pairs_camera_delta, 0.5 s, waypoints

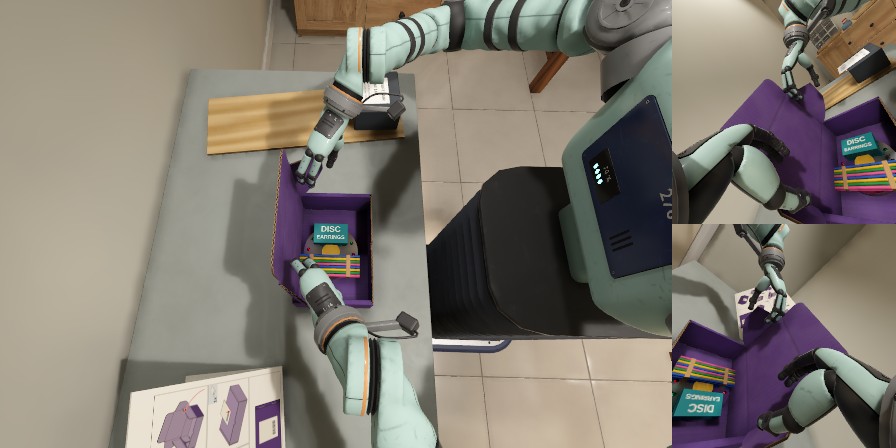R -30 -93 599, -16 52 84, -59 63 -50, 46, tips 13 9 105, 18 67 106, 3 68 106. L -33 95 532, -15 12 98, 56 83 -2, 47, tips 13 -8 105, 18 -68 106, 3 -68 105. Base. Camera 1533, 0 -33 -94

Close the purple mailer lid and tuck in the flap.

R: position x=+8 y=-28 z=-24 rotation rx=+10.3 ry=-19.7 rz=-20.1 grip=+4 thumb thumb_x=+0 thumb_y=+0 thumb_z=+0 index index_x=+0 index_y=+4 index_z=+0 middle middle_x=+0 middle_y=+4 middle_z=+0 | L: position x=+7 y=+7 z=-36 rotation rx=-9.9 ry=-3.2 rz=+28.2 grip=+3 thumb thumb_x=+0 thumb_y=+0 thumb_z=+0 index index_x=+0 index_y=-3 index_z=+0 middle middle_x=+0 middle_y=-3 middle_z=+0 | base forward=+0 left=+0 turn_left=+0.0
